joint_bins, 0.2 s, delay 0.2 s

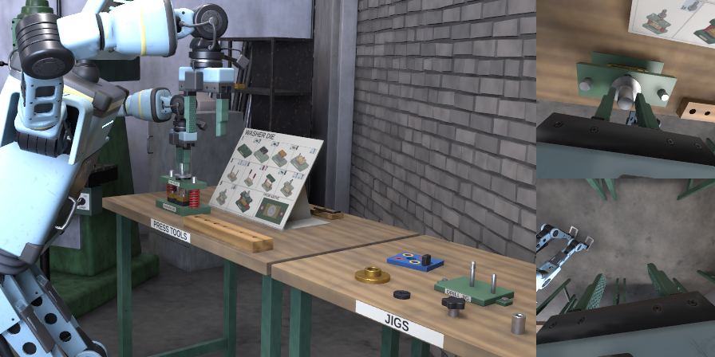R joints 12 125 26 93 124 -97 -30, 429 -455 369, 0 -1 -100, 73 -68 1, 74. L joints 121 98 -91 124 -88 95 -125, 328 477 146, -1 0 -100, 49 -87 -1, 34. Torso joints 420. Base. Camera 470 -1898 514, 6 98 -17, 100 -6 2

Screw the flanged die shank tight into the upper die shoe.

128 128 128 128 128 128 128 171 132 127 138 127 136 140 129 80 128 128 128 128
